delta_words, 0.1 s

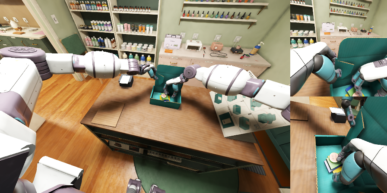R 203 582 538, -1 97 -24, -66 17 73, 44, tips 21 26 154, 30 90 154, 6 91 155. L 96 487 631, 62 78 -8, -21 7 -98, 0, tips 21 -52 148, 30 -71 152, 6 -73 151. Base. Head 14 49. Camera 660, 0 75 66, 100 0 0

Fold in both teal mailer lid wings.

R right 1 down 11 near 2 tipnear 1 tipright 1 open 7t500500500i500514501 L right 6 up 1 away 3 tipaway 0 close 1t502483494i499516494m500506499 B500500500 E499499
